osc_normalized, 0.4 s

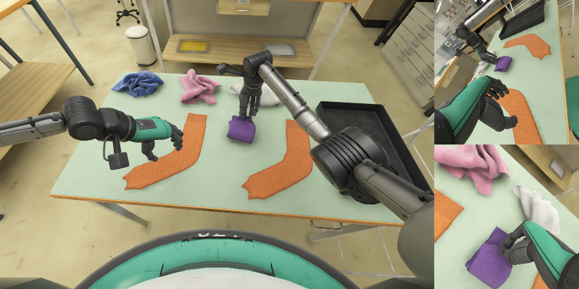R 558 -98 851, -48 6 -88, 87 -12 -48, 0, tips 15 39 124, 22 50 126, 8 53 126, -13 47 121, -28 49 109. L 352 144 932, 0 0 -100, -57 82 1, 54, tips 15 -12 124, 21 -81 126, 4 -81 125, -12 -81 121, -28 -83 109. Base. Head 0 54. Camera 93 0 1371, 54 0 -84, 0 -100 0

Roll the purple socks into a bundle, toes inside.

[0.026, -0.006, -0.022, 0.000, 0.000, 0.000, 1.00, 0.000, 0.000, 0.000, 0.000, 0.000, 0.000, 0.000, 0.000, 0.000, 0.000, 0.000, 0.000, 0.000, 0.000, 0.000, 0.000, 0.000, 0.000, 0.000, 0.000, 0.000, -0.11, 0.000, 0.000, 0.000, 0.000, 0.000, 0.000, 0.000, 0.000, 0.000, 0.000, 0.000, 0.000, 0.000, 0.000, 0.000, 0.000, 0.000, 0.000, 0.000, 0.000]
